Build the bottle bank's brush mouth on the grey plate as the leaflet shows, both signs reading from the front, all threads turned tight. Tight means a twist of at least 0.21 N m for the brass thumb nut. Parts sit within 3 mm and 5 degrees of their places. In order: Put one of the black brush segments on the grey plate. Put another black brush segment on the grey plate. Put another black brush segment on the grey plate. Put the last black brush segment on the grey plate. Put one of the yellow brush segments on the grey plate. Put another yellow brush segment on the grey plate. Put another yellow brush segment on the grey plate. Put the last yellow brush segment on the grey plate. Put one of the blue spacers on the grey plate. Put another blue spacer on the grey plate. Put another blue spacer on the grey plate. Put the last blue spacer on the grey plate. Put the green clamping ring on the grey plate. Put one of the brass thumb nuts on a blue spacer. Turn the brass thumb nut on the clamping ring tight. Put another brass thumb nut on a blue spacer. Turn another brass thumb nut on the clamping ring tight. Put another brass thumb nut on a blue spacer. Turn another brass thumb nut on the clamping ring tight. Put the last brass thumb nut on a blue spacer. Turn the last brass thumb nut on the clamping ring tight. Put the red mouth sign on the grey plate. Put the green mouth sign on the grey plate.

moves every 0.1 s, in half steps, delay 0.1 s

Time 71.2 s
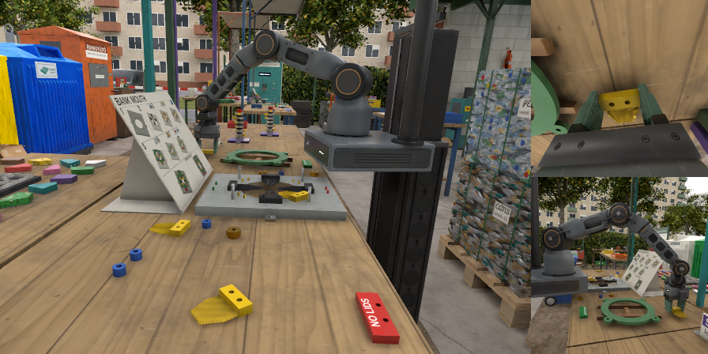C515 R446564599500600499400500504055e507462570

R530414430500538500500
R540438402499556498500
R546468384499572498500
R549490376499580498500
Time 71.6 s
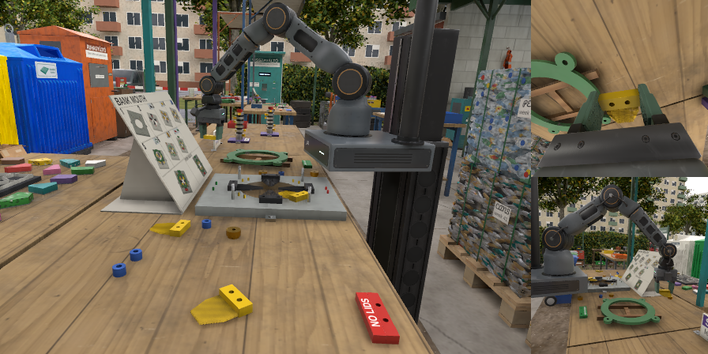C515 R454550580499600500410499543055e514443558

R551500372499584498500
R551502372497586500500
R553502374497586500500
R553500374497588500500
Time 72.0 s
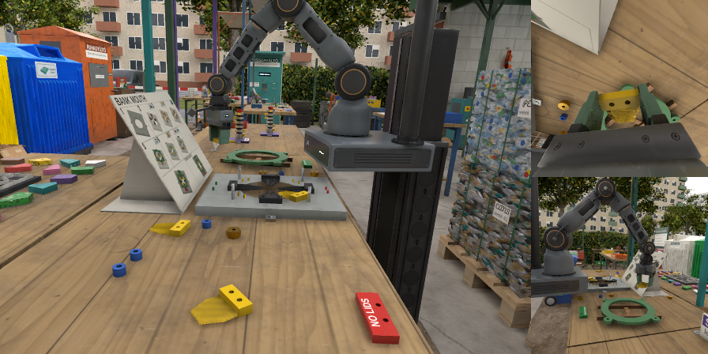C515 R466550552499600500454499589055e520434545

R551500372497588500500
R551502372499586498500
R553502374499586498500
R553502374497586500500
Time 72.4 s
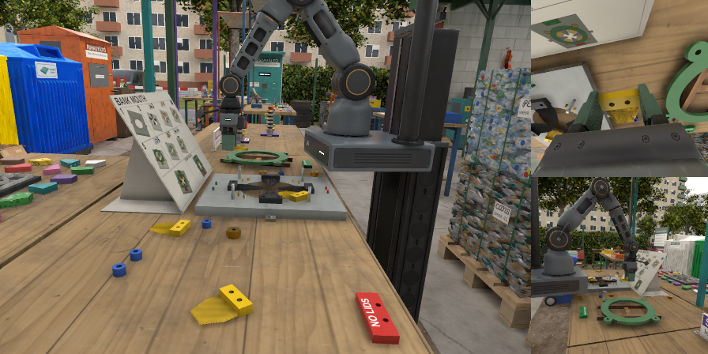C515 R477550524499600501518499598055e526430531

R552500376497580500500
R546502384497570500500
R536510406497554500500
R527522433499536498500
